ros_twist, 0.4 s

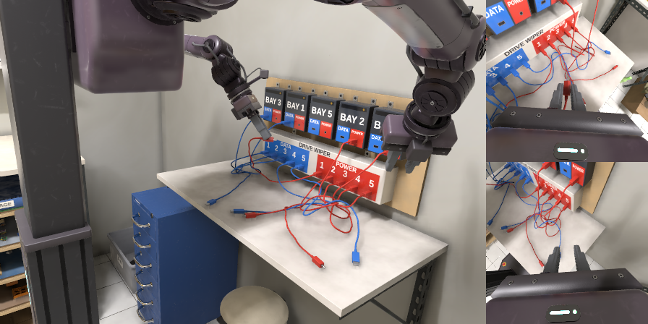R 453 -393 241, 44 43 -79, 71 -71 0, 27. L 448 8 212, 34 -51 -79, -75 -65 10, 15. Base. Camera -198 -737 453, 58 75 -31, 80 -59 5

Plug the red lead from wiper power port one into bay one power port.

right_twist: {linear: {x: 0.000, y: 0.000, z: 0.000}, angular: {x: 0.00, y: 0.00, z: 0.00}}
right_gripper: {position: 0.027}
left_twist: {linear: {x: 0.072, y: 0.064, z: 0.045}, angular: {x: 0.09, y: -0.03, z: 1.08}}
left_gripper: {position: 0.000}
cmd_vel: {linear: {x: 0.000, y: 0.000}, angular: {z: 0.000}}
